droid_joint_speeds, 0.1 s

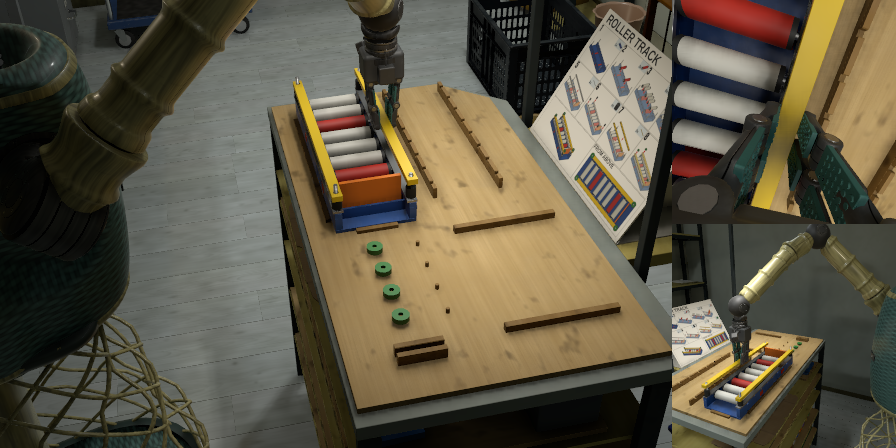R joints 136 4 32 96 -32 -50 -30, 751 20 113, 0 0 -100, 96 -27 0, 19. Torso joints 629. Base. Camera 11 -1339 989, 33 73 -60, 89 -45 -5

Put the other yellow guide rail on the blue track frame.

[-0.05, 0.07, 0.08, 0.02, -0.14, -0.02, 0.11, 1.00, 0.001, 0.000, 0.000, 0.00]
